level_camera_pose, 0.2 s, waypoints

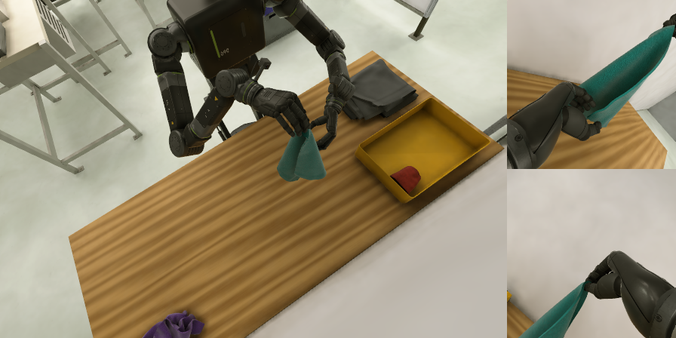R 59 522 347, 60 65 -47, 51 -76 -40, 0, tips 15 39 125, 18 52 126, 4 51 125, -12 47 122, -27 49 109. L 89 741 431, -87 29 -39, -41 0 91, 32, tips 15 -24 124, 21 -70 125, 4 -71 125, -12 -71 122, -27 -73 109. Base. Camera 1786, -12 91 40, 99 14 0
R515631337560565453551424460000t500500500i500500500m500500500r500500500l500500500 L522685358413529461459500591032t500500500i500500500m500500500r500500500l500500500 B500500500

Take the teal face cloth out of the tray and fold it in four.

Rt504530487i502482492m500492496l500501500 L519686356412530463461500592032r500499500l500499500
